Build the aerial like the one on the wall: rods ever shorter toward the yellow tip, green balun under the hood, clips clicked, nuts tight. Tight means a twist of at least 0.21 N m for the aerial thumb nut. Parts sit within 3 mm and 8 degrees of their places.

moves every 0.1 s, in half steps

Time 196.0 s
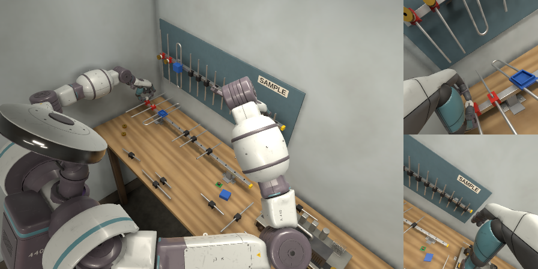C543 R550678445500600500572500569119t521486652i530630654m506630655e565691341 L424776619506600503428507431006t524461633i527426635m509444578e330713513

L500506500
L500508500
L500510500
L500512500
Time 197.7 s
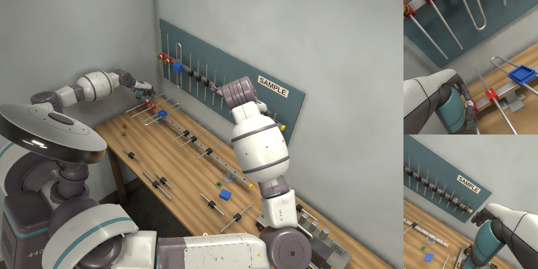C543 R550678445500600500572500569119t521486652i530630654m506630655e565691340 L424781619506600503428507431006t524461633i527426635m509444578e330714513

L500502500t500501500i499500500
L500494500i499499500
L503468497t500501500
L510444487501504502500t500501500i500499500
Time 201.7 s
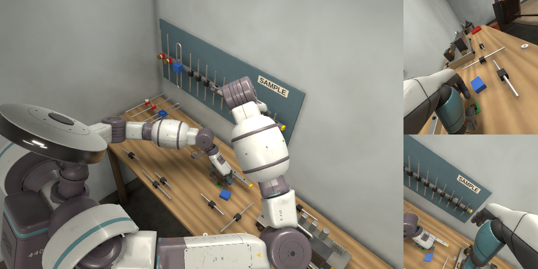C543 R550677445500600500572500569119t521486652i530630654m506630655e565691340 L536797478501600501417500556012t524465633i526420635m509445593e404741507

L501528497
L502518499502500499500i500504500
L500510500i500504500
Lt500498500i500504500
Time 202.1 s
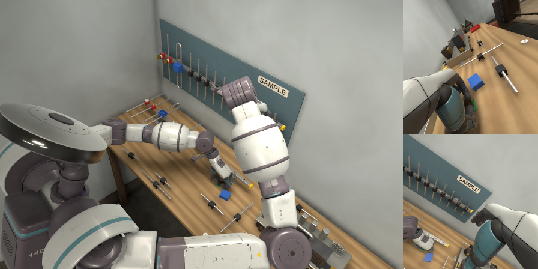C543 R550678445500600500572500569119t521486652i530630654m506630655e565691341 L536802478501600501417500556005t524460633i527425635m509445593e404743506

Lt500498500i500505500
Lt500497500i500505500
Lt500501500i500500499
Lt501498499i500501499m500500499
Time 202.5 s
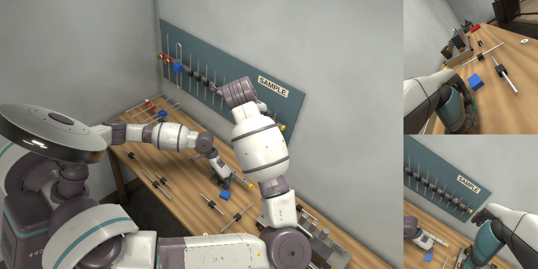C543 R550678445500600500572500569119t521486652i530630654m506630655e565691341 L536802478501600502417500556002t524459633i527428636m509445593e404743506

Lt501496498i501503498m500501496
Lt501495498i501504498
L500498500m500500496
L500492500t501495498i501505498m500500496
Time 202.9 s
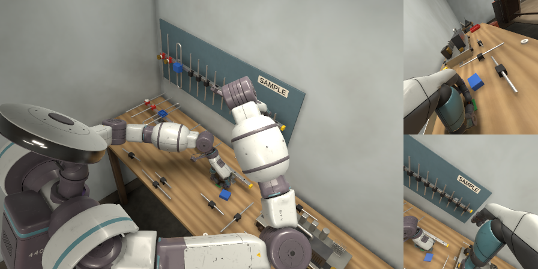C543 R550678445500600500572500569119t521486652i530630654m506630655e565691341 L536802478501600502417500556000t524458633i527428635m509446588e404743506

L500476500500498500500m500500496
L499458503500494500500m500500496
L495432509500482500500m500500496
L488414514500470500500m500500496
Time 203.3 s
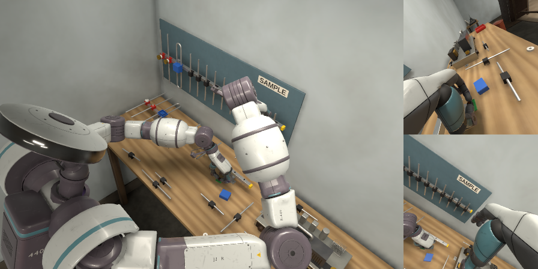C543 R550678445500600500572500569119t521486652i530630654m506630655e565691340 L535791479501600502412500548000t524458633i528429635m509446583e402740508

L475412532500460500500e458460529
L461422551498452501500m500499497
L450442567498448501500
L441466572500448500500
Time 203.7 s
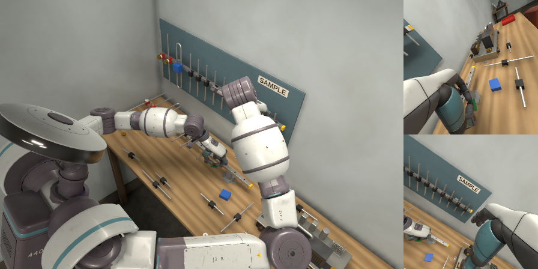C543 R550678445500600500572500569119t521486652i530630654m506630655e565691340 L527776490500600501401500515001t524458633i528429635m509445579e391733513

L441482577500446500500
L443490576500446500500
L444496573500446500500
L443498572500444500500e446492505
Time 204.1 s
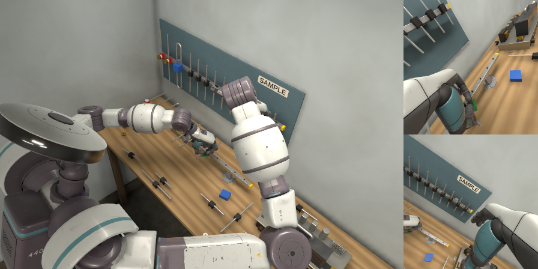C543 R550678445500600500572500569119t521486652i530630654m506630655e565691340 L516774504500600500402501480001t524458633i528429635m509445579e377732515

L445496571501444502500
L447496570501444502500
L449498569503444501500
L446498568503444501500
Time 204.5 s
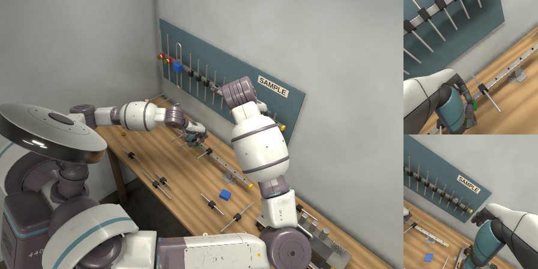C543 R550678445500600500572500569119t521486652i530630654m506630655e565691340 L504773519500600500418501442001t524458633i528429635m509445579e368731516

L448496567501444502500
L448498567501444502500e485496500
L449498569501444502500e490494502
L449498569501444502500e494496500
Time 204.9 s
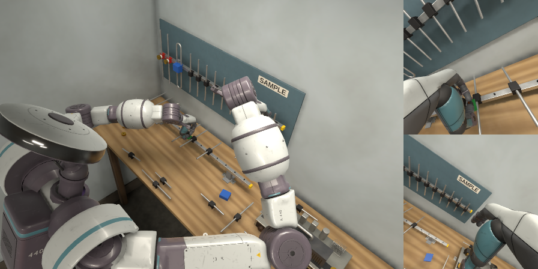C543 R550678445500600500572500569119t521486652i530630654m506630655e565691340 L492772536501600500453500412001t524458633i528429635m509445579e363731516

L448498567501442502500
L447496570501442502500
L447498570501444502500
L447498570501446502500e508496503
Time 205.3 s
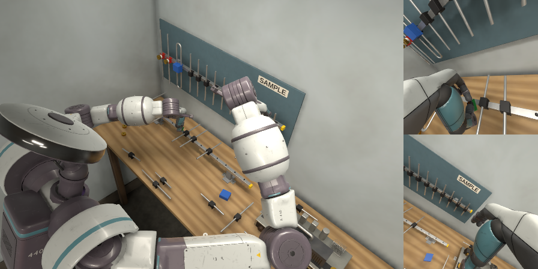C543 R550678445500600500572500569119t521486652i530630654m506630655e565691340 L481771551501600500493500400001t524458633i528429635m509445579e363731515

L445498571502446504500e510494504
L442498574500444504500e514496503
L443498576499444503500e516498502
L442498579501446502500e514496503
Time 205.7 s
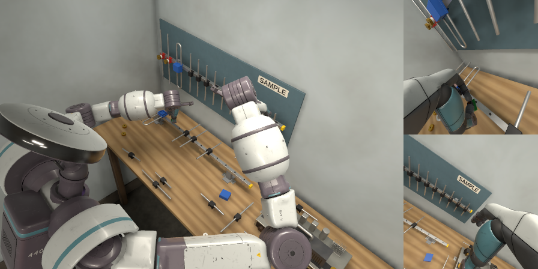C543 R550677445500600500572500569119t521486652i530630654m506630655e565691340 L468770567501600500533500406001t524458633i528429635m509445579e364730516

L438498580501448502500e515496505
L438498580499450503500e517494504
L439500578499456503500e517494504
L447506570501464502500e514494503
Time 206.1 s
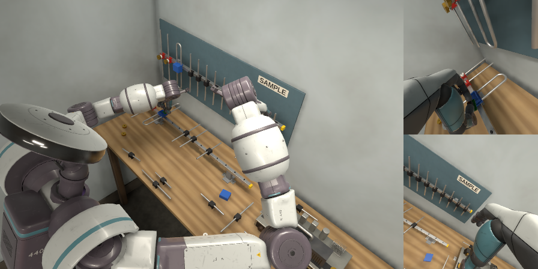C543 R550677445500600500572500569119t521486652i530630654m506630655e565691340 L455770584500600500563500422001t524458633i528429635m509445579e367729517

L463520550501474502500
L478530531501484502500
L492524512
L499510503501498502500
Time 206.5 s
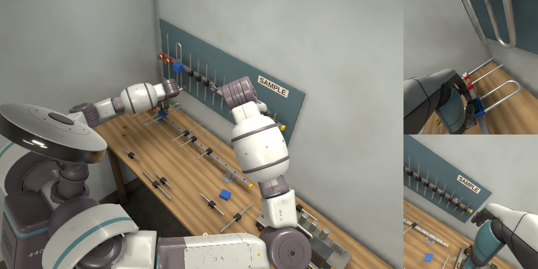C543 R550678445500600500572500569119t521486652i530630654m506630655e565691340 L451774590499600500571501429001t524458633i528429635m509445579e369730516

hold
hold
hold
L502504499503494501500
